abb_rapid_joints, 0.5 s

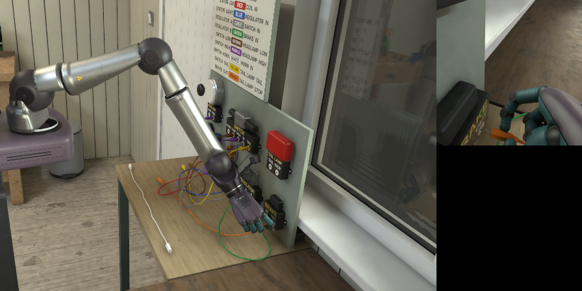R joints 28 70 -6 76 77 -20 -6, 600 -408 41, 46 -6 -89, -12 -99 0, 0, tips 15 36 107, 27 55 111, 6 45 62, -10 43 56, -22 42 50. Torso joints 755. Base. Camera -84 -1220 742, 49 78 -39, 86 -50 7
MoveAbsJ [28.2,70.5,-6.3,75.9,77.5,-19.8,-5.6], vmax, fine, tool0;
g_MoveTo 0.0;
Set_thumb [14.7,35.7,106.6];
Set_index [27.0,54.7,110.6];
Set_middle [6.4,44.9,62.3];
Set_ring [-10.0,42.9,55.6];
Set_little [-21.6,41.6,50.5];
Set_torso [754.8];
Set_base [0.0,0.0,0.0];

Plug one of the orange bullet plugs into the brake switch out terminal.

MoveAbsJ [28.0,69.8,-6.1,75.8,79.3,-19.8,-7.5], vmax, fine, tool0;
Set_thumb [18.1,44.5,102.7];
Set_index [20.6,45.0,103.8];
Set_middle [6.4,44.9,62.2];
Set_ring [-10.1,43.1,55.4];
Set_little [-21.2,41.7,50.3];
Set_base [0.2,0.1,0.0];
